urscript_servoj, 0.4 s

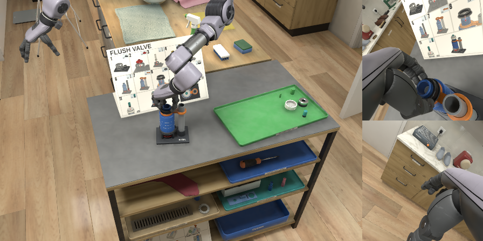R joints 44 -7 53 154 67 -143, 705 -141 1159, 0 0 -100, 87 -50 0, 96, tips 15 -12 123, 26 105 124, 5 106 125, -16 106 122, -40 102 103. L joints 21 17 64 53 -84 -91, 486 319 1013, 1 1 -100, -18 98 1, 36, tips 15 -23 124, 23 -75 125, 5 -74 125, -12 -43 57, -28 -40 52. Torso joints 772. Base. Camera 1226 1050 1916, -55 -48 -68, -66 75 0
servoj([0.7630, -0.1148, 0.9283, 2.6820, 1.1628, -2.4945]) # right
rq_move(0) # right
set_thumb([0.015, -0.012, 0.123]) # right
set_index([0.026, 0.105, 0.124]) # right
set_middle([0.005, 0.106, 0.125]) # right
set_ring([-0.016, 0.106, 0.122]) # right
set_little([-0.040, 0.102, 0.103]) # right
servoj([0.3673, 0.2992, 1.1091, 0.9198, -1.4712, -1.5871]) # left
rq_move(159) # left
set_thumb([0.015, -0.023, 0.124]) # left
set_index([0.023, -0.075, 0.125]) # left
set_middle([0.005, -0.074, 0.125]) # left
set_ring([-0.012, -0.043, 0.057]) # left
set_little([-0.028, -0.040, 0.052]) # left
set_torso([0.772])
set_base([0.000, 0.000, 0.0000])

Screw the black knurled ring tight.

servoj([0.7623, -0.1143, 0.9305, 2.6843, 1.1656, -2.4963]) # right
servoj([0.5891, 0.2436, 0.7605, 0.7855, -1.6488, -2.0274]) # left
rq_move(163) # left
set_thumb([0.014, -0.023, 0.124]) # left
set_index([0.023, -0.076, 0.125]) # left
set_middle([0.005, -0.075, 0.125]) # left
set_base([0.000, 0.000, 0.0002])
